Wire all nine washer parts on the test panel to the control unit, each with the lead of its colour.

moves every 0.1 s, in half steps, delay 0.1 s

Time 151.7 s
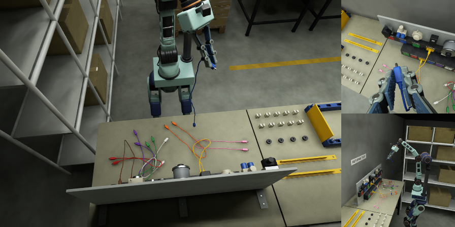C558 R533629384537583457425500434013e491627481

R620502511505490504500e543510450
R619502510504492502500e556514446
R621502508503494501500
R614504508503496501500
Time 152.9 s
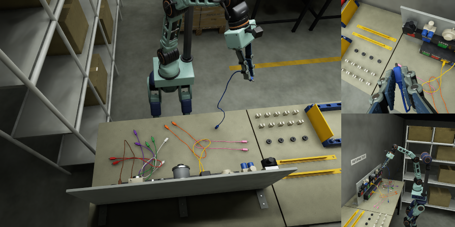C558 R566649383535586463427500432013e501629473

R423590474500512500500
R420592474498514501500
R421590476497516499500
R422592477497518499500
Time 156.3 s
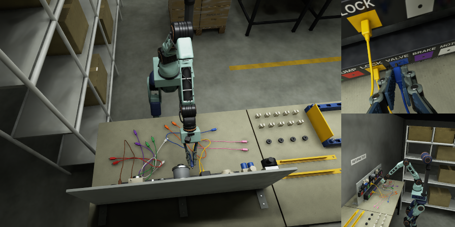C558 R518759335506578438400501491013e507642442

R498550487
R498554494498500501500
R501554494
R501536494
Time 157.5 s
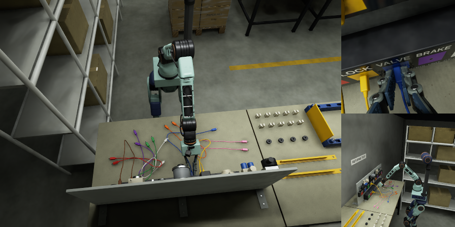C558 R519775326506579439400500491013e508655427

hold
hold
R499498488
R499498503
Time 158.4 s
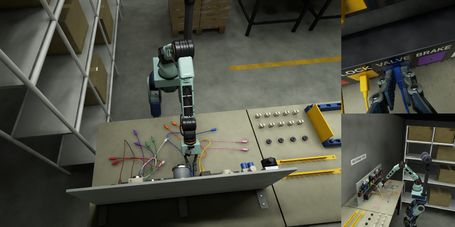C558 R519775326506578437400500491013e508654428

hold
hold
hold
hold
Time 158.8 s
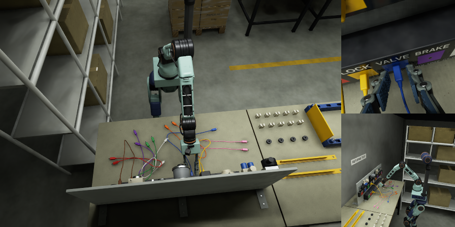C558 R518775327506578437400500491034e508654428

R500500500
R499488510
R498468526
R495444547
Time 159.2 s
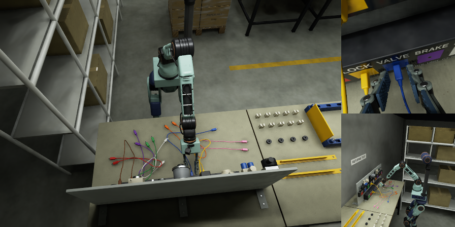C558 R518773329506578437400500491034e508653429

R493422565
R494414574504498499500
R495414575511494502500
R500428572517488503500
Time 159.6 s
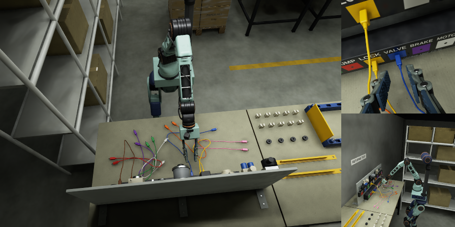C558 R517756343507579439401500490034e506640445

R510448570519484504500
R521470568519478504500e483478547
R534488569521470506500
R547502570518460505500
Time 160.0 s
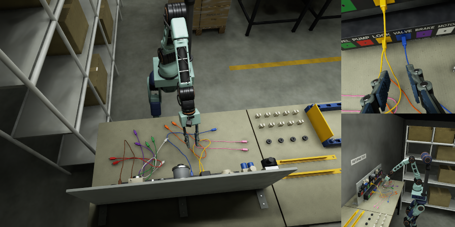C558 R521746358512586451403500476034e501632460

R556516573515448504500
R559522571509440503500
R555524562503438501500
R548522554498440497500
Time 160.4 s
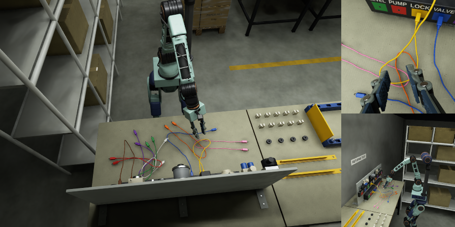C558 R533749374525591466420500440034e497631463

R542520549496440493500
R539520544493442490500
R538524542493442486500
R539528544494438484500
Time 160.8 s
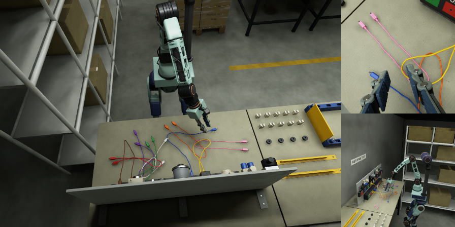C558 R542754384543588478454500411034e492631460

R538532542493436483500
R534542540495438482500e472540425
R528552534499440481500
R518556524500450486500
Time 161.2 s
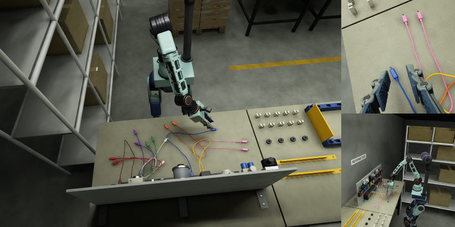C558 R550763394559580500500500400034e485637447

R507556510502468492500
R502542503501484494500
R501522502499494498500
hold
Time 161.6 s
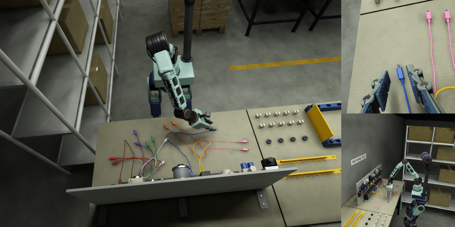C558 R552773396563576514521500402034e481649432

hold
hold
R509516499
R518534502500498500500
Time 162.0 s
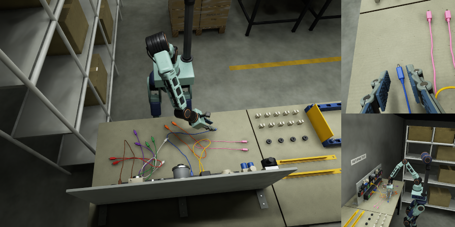C558 R552773396563576513521500402034e481649431

R519542504500496500500
R513542501500496500500
R506536501
R502530499
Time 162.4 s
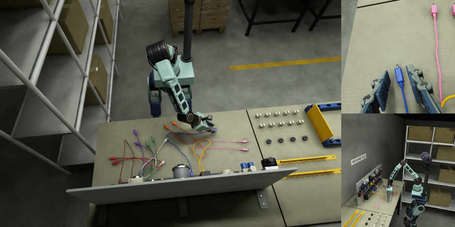C558 R555782397563576515524500403034e481655425

R500518500
hold
hold
R500498500500500500466
hold
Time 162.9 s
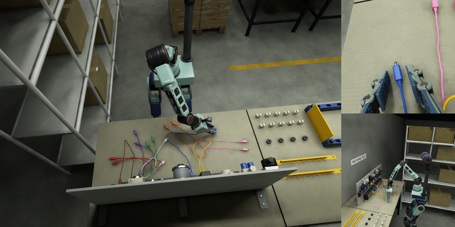C558 R556786397563576515524500403034e481658422

R500500500
hold
hold
hold
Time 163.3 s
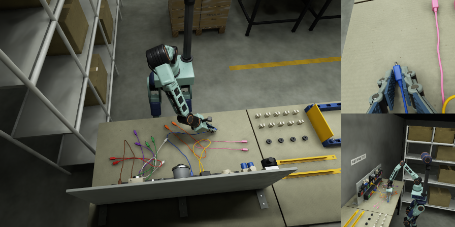C558 R556786397563576515524500403014e481658422

hold
hold
hold
hold
R500470500499502503500
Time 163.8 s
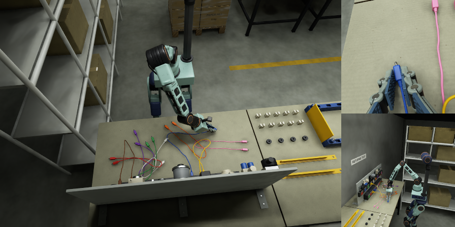C558 R556786397563576515524500403013e481658422

R500438500499508506500
R502416499499526513500
R502406496499544520500
R504410488500552522500
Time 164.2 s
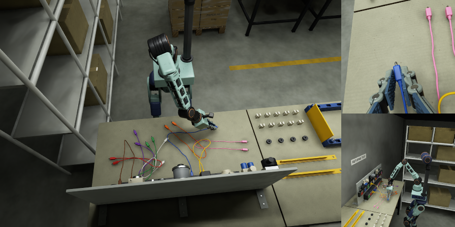C558 R556774396560579509514500401013e484647433

R509424482502550521500
R513436472504550517500
R516446466504548514500
R520454458504550509500
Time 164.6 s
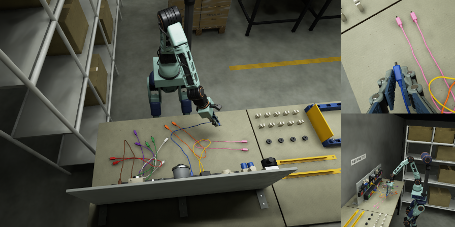C558 R557756392546588488476500403013e495633456

R523462451503552505500
R526470445501554502500
R528478438499558498500
R532486433497560495500
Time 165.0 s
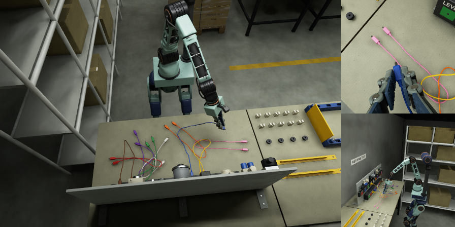C558 R562747382535590474441500419013e503632461

R535490426490562492500
R536494421484564491500
R534496415479564490500e612536517
R535496405474562491500e634558521
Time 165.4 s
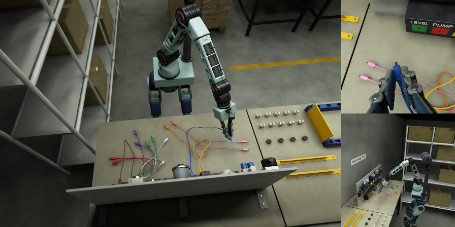C558 R569745365523587456411500454013e518636461

R535492397474556493500e638578516
R526494408482534495500
R514498428492512498500
R498502458
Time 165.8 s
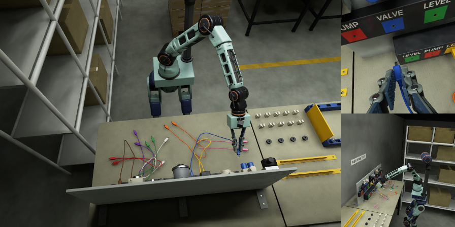C558 R577743345506577437401500490013e543650462

hold
R499502498
hold
hold
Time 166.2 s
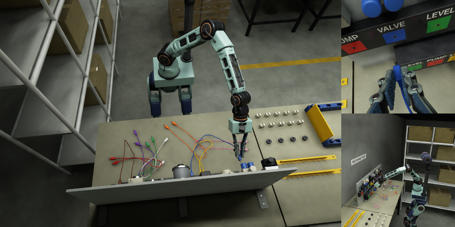C558 R577743340506577436400500491013e544652458

R498500501
hold
R498498489
R496494469
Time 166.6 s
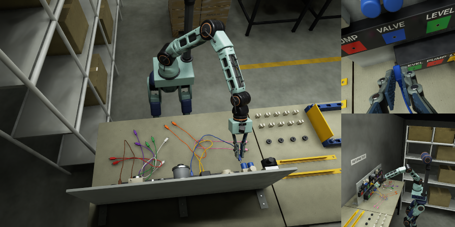C558 R577743339506577436400500491013e544652458

R493494457
R494496456
R497498459
R500502464
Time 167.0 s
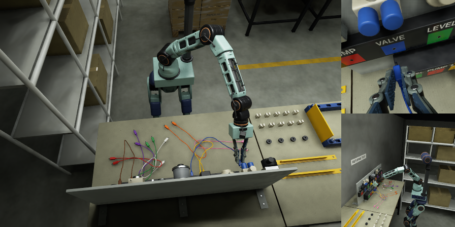C558 R576742331506577436400500491013e543655452

R502504470
R502506477
R501504480
R502502477
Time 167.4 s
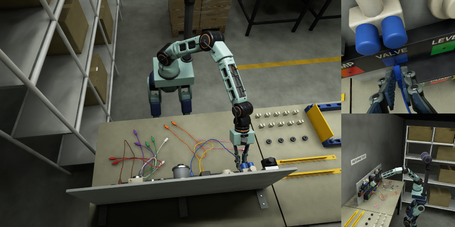C558 R576743325506577436400500491013e543659446

R503500472
R503500465
R502500467
R502500467
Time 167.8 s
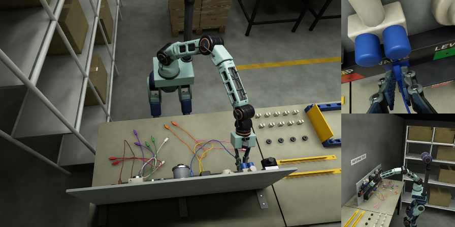C558 R576743322505579438400500491013e542662442

hold
hold
R499500488
R499500506
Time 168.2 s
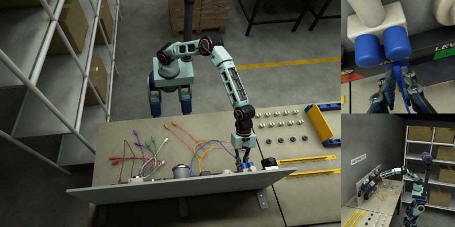C558 R576743322505579439400500491013e542662442

R498498508
R497498507497500499500
hold
hold
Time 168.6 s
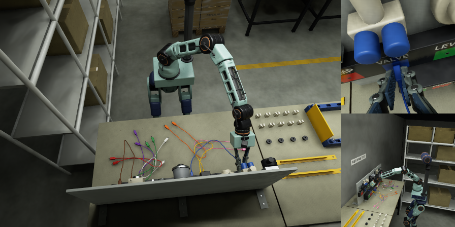C558 R576744322506576436400500491013e542660444

R499496506501502502521
hold
R499496506500500500500
R500500500
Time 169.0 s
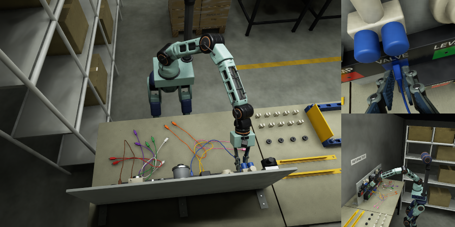C558 R576743323505577436400500491023e543660445

R499500503
R498490523
R494476545
R484466563500506500500
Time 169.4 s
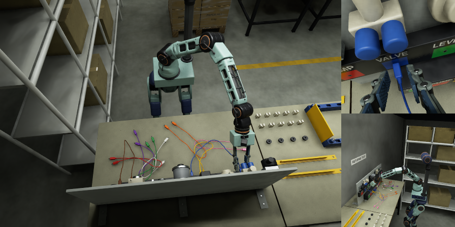C558 R576742325506577436400500491034e542658447

R472466569500510500500
R453474563501516502500
R431484551501522502500
R409496537503528501500
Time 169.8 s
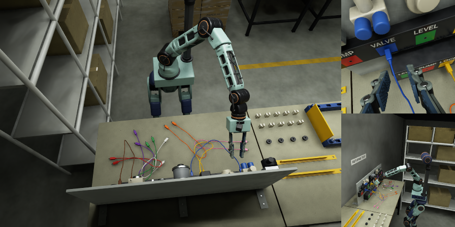C558 R569735339502576435400500498034e541649461

R391502524503534501500
R382510514501536502500
R382516507501536502500
R379520502501538502500
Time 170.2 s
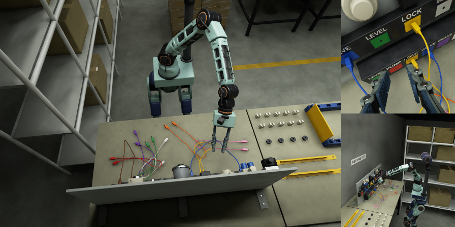C558 R547735345487577437402501521034e540645467

R379520502500538500500
R379518502500538500500
R381516502501538502500
R381520502501536502500e515524468
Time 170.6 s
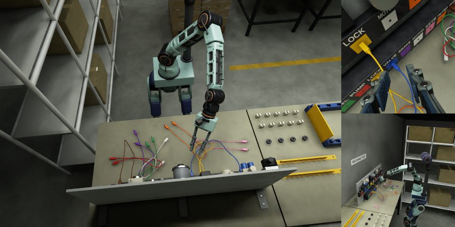C558 R520739345470577443412501547034e541647464

R381520502498534501500e507522464
R381518502498530501500e497518459
R381518502501530502500e489516452
R380518500501528502500e482516447
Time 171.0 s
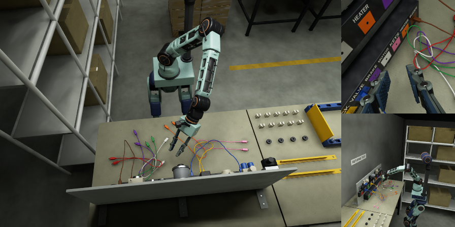C558 R494744346457577453427501568034e542652456

R383518501500524500500e476514449
R384518503500522500500
R381516502500520500500
R383518501500518500500
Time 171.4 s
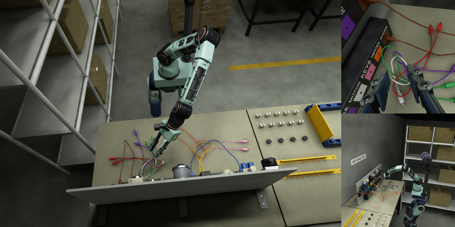C558 R468748347448577463442500581034e536655445

R381518502498516501500
R383520501498514501500
R383524501500512500500
R389534502500508500500
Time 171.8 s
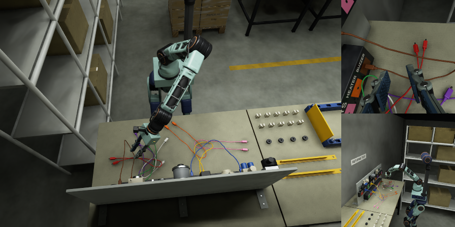C558 R441752347444577469453500588034e525658432

R398544503498506501500
R422556502498506501500
R450564500500504500500
R476564499
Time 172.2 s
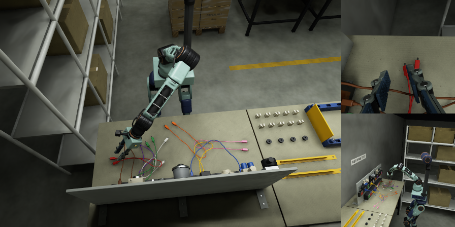C558 R419762347442577473458500591034e512663422

R493554500
R502532499
hold
hold
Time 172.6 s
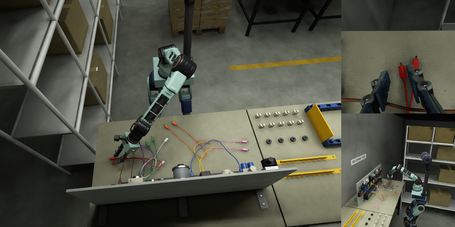C558 R416773347442577474459500591034e509669416

R501500502
R500502500500500500494
R491514497500502500500
R481526493500504500500
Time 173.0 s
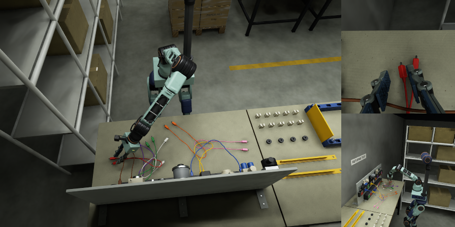C558 R416773347442577474459500591032e509669416

R481536493500504500500
R488536496500504500500
R493534497
R499530498500500500472
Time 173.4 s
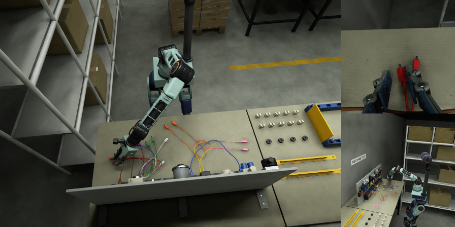C558 R413780346441577476462500592028e507675412

R498516504
R497504509
hold
hold
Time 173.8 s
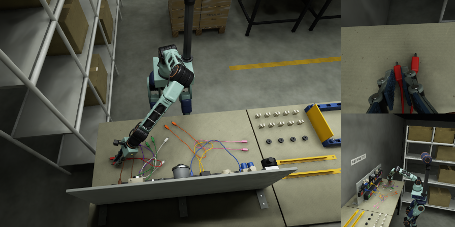C558 R412784347441577476462500592014e506678411

hold
hold
hold
R498502501
hold
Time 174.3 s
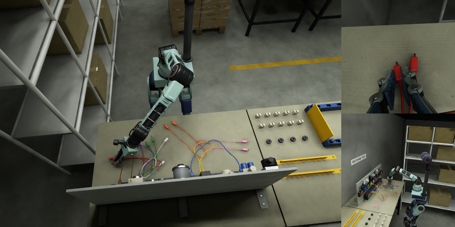C558 R412784347441577476462500592013e506677411

hold
hold
R491474504
R483450511
R479446533
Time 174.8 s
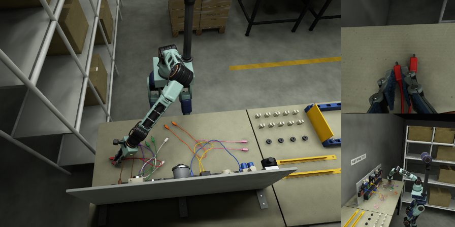C558 R411782347441577476462500592013e506676411

R478454558
R484468585
R493480605500498500500
R509490612503482493500
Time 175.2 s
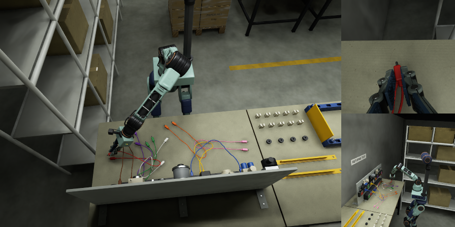C558 R407772360441577475462500592013e503663419

R528492607510466486500
R543482594512458482500
R555470572512456482500
R557450542515456483500
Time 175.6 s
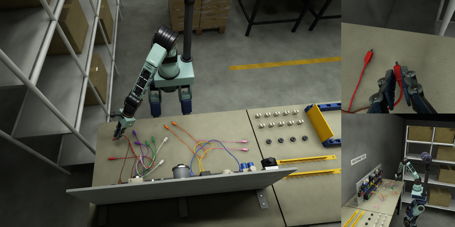C558 R413770383453582467443500582013e488643439

R552428516516456484500
R548410492519456485500
R546400475520454487500e493480565
R545398463518456488500
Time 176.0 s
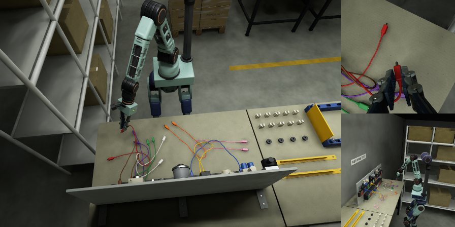C558 R424755388474590465419499559013e476631465

R544398458515458490500
R540394459512462492500
R537396458508466494500
R535398455503470498500
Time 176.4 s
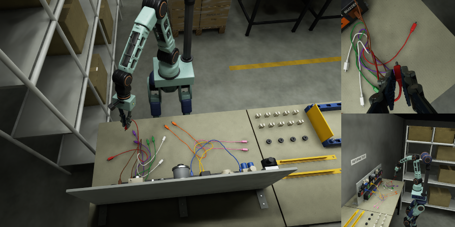C558 R433733380490595471405500531013e478629471

R532398455497474499500
R528398452491478501500
R527396451484480501500
R526396449478484500500
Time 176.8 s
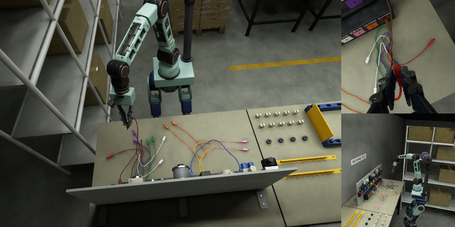C558 R440710370496595469401500511013e479629471

R524398453474486501500
R522396457471488500500
R518392462468490499500
R513390470466492499500
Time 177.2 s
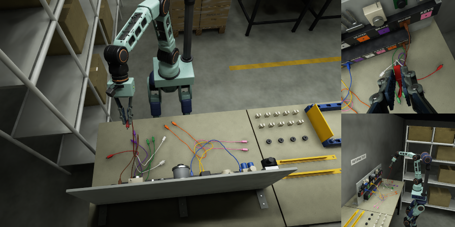C558 R446687360500588452400500500013e481628474

R511388476465494497500
R509390484467494498500
R505396489470494498500
R503404493474496498500
